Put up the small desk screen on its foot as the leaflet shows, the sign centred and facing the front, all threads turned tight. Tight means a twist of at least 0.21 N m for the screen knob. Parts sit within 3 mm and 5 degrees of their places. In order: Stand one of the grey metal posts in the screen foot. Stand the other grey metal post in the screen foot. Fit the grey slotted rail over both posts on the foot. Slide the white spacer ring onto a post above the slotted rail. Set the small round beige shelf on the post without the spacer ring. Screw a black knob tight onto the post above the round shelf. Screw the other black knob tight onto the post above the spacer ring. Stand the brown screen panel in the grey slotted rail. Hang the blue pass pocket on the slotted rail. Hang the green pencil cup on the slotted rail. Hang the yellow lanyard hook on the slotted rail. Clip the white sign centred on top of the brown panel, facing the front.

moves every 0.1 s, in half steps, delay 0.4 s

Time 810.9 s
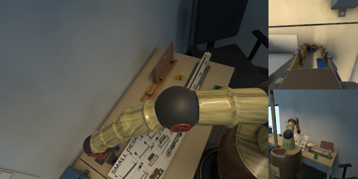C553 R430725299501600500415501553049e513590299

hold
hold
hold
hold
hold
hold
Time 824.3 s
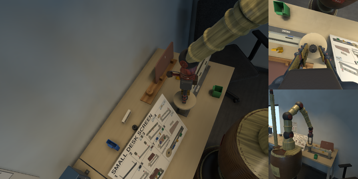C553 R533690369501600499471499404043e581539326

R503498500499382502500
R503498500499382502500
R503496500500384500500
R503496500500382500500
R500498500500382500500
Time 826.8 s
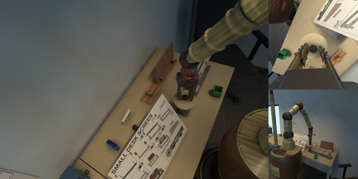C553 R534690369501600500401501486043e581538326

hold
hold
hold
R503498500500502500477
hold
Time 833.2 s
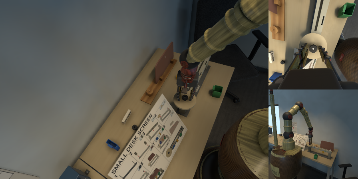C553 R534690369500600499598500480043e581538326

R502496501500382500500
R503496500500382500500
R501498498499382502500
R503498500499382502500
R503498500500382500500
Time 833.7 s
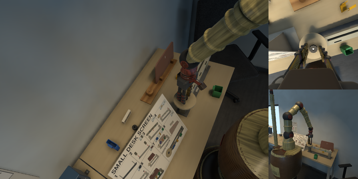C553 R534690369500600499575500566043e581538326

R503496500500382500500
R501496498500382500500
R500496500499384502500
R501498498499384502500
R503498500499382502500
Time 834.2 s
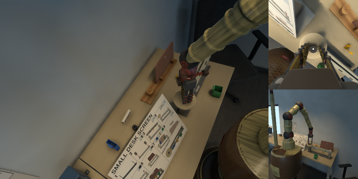C553 R534690369501600499472501596043e581538326

R503498500502382501500
R503496500502382501500
R501496498500386500500
R501496498499404502500
R503498500499430502500
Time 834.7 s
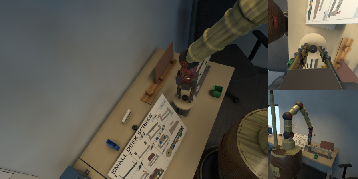C553 R533690369500600499403501526043e581539326

R503498500500462500500
hold
R500498500500498500500
R503498500
hold
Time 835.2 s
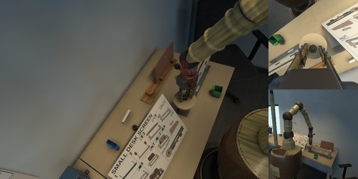C553 R534690369500600499415500448043e581538326

hold
hold
R501496498500500500477
hold
R503496500500502500500
R503498500500504500500
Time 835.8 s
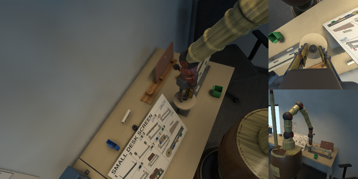C553 R533690369500600499416500446043e581538326

R503498500500506500500
R501498498500512500500
R501498498500528500500
R503498500500550500500
R503498500500580500500
R503496500500604500500
R503498500500616500500
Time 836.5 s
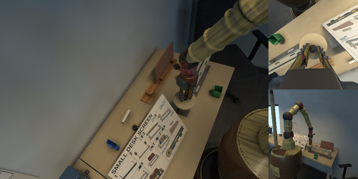C553 R534690369501600499414500450031e581538326

R503498500501618498500
R503498500501618498500
R503498500501616498500
R503498500500616500500
R503498500500618500500
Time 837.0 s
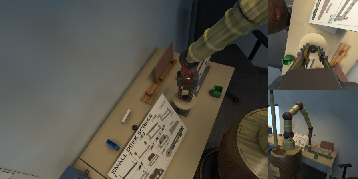C553 R533690369500600499404500529030e581538326

R503498500500618500500
R502498497501618498500
R502496497500618497500
R502496497498618499500
R502496497500618500500
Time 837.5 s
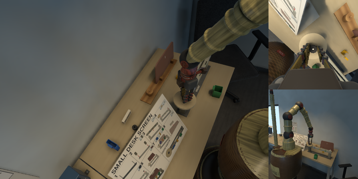C553 R533691369500600499474500597030e581538326

R502496497500618500500
R502496497500618500500
R502496497500618500500
R502496497500618500500
R500496497501618498500
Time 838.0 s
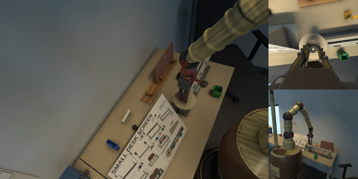C553 R534691369500600499569500572030e581538326

R500496497501618498500
R500496497500618500500
R500496497500618500500
R500496497498618499500
R500496497500618500500
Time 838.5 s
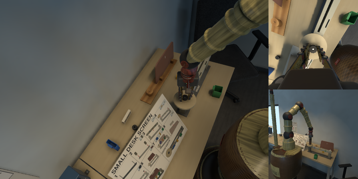C553 R534691369500600500598500478030e581538326

R498496499500616500500
R500496500500616500500
R500496500500614500500
R500496500500596500500
R500496500500572500500
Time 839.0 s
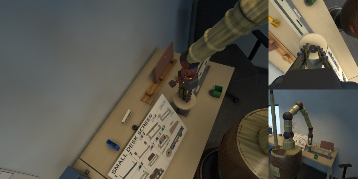C553 R534691369500600500541500409030e581538326

R500496500500540500500
hold
hold
hold
R500496500500498500513
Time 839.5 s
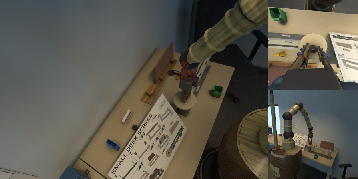C553 R534691369500600500457500410030e581538326

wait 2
R500496500500496500500
R500496500500492500500
R504496498500488500500
R504498498500472500500
R503498500500450500500
R503498500500420500500
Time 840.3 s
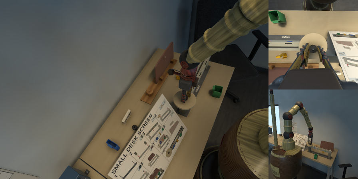C553 R533691369500600500452500412035e580538326

R503498500499396502500
R503498500499384502500
R503498500500382500500
R503496500500382500500
R501496498500384500500
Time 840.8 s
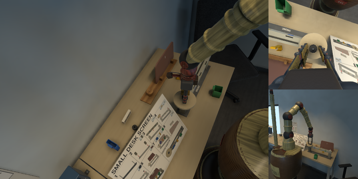C553 R533691369500600500485500401043e580538326

R501496498500384500500
R501498498500382500500
R503498500499382502500
R502498501499382502500
R502496501500382500500
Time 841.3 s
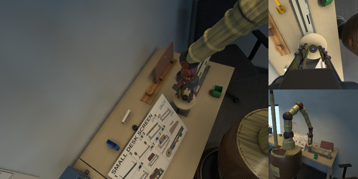C553 R534691369500600500576500435043e581538326

R503496500500382500500
R503498500500384500500
R503498500500384500500
R501498498500382500500
R501496498500382500500
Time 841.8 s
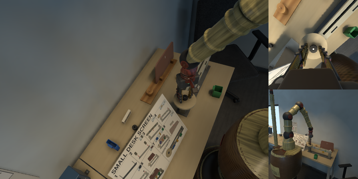C553 R533691369500600499595500531043e581538326

R503496500499382502500
R503496500499382502500
R503498500500382500500
R503498500500382500500
R501498498500384500500
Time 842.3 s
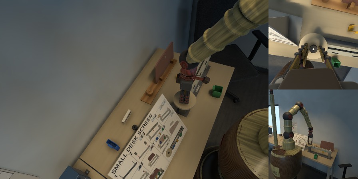C553 R533691369500600499523500597043e580538326

R500496500499384502500
R501498498499382502500
R503498500499382502500
R503498500502382501500
R503496500502386501500
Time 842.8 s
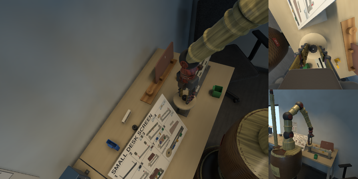C553 R534691369501600499429501570043e580539326

R503496500500406500500
R501496498499430502500
R500498500499462502500
R503498500500484500500
hold
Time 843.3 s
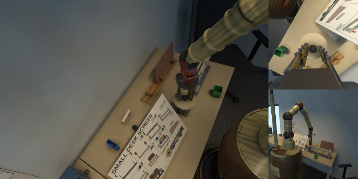C553 R534691369500600500403500476043e580538326

hold
hold
R501496498500502500477
hold
R503498500500502500500
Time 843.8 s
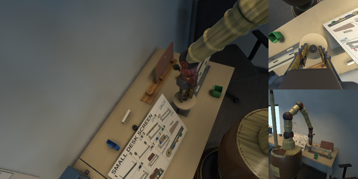C553 R534691369500600499416500445043e580538326

R503498500500504500500
R503498500500506500500
R500496500500512500500
R502496501500530500500
R502496501502550501500
R502496501502580501500
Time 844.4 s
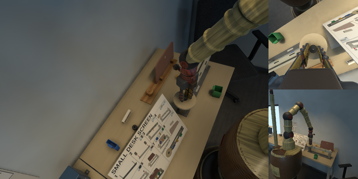C553 R534691369501600499415500447031e580539326

R502496501500604500500
R503496500500616500500
R503496500500616500500
R503496500500616500500
R503496500501618498500
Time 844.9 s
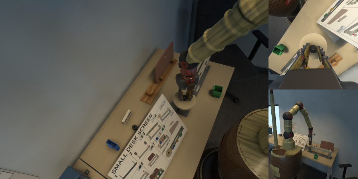C553 R533691369500600499401500488030e580539326

R503496500501618498500
R503496500501618498500
R504496498500618500500
R504496498500618500500
R504496498500618500500
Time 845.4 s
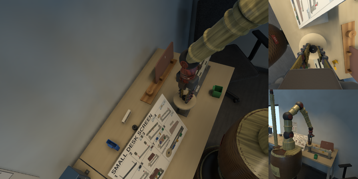C553 R533691369500600499438501578030e580538326

R502496497500618500500
R502496497501618498500
R502496497500618497500
R502496497498618499500
R502496497500618500500
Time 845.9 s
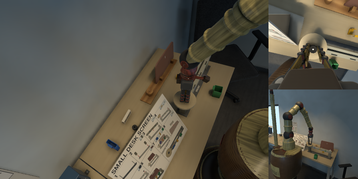C553 R533691369500600499525501597030e581538326

R502496497501618498500
R501496496501618498500
R500496497501618498500
R500496497498618499500
R500496497498618499500
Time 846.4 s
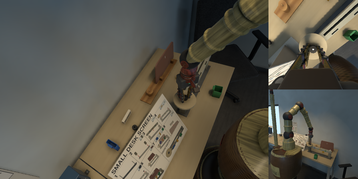C553 R534691369500600499596500528030e581538326

R500496497500616500500
R500496497500616500500
R498496499500618500500
R498496499500618500500
R500496500500614500500
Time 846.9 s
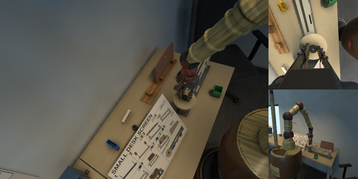C553 R534691369500600500574500433030e580539326

R500496500500596500500
R500496500498572499500
R500496500500540500500
hold
hold
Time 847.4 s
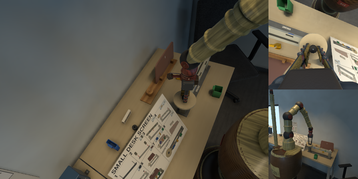C553 R534691369500600500473500404030e580538326

hold
R500496500500498500513
hold
hold
R500496500500496500500
R503496500500494500500
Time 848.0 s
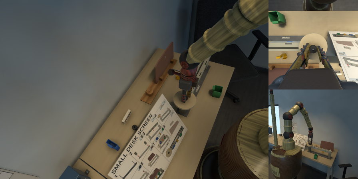C553 R534691369500600499451500413029e580539326

R504498498500488500500
R504498498499472502500
R503498500499448502500
R503496500500420500500
R503496500500398500500
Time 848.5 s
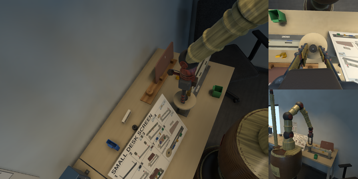C553 R533691369501600499453500412043e580539327

R501498498500386500500
R501498498499382502500
R501498498499382502500
R503496500499384502500
R503496500500384500500
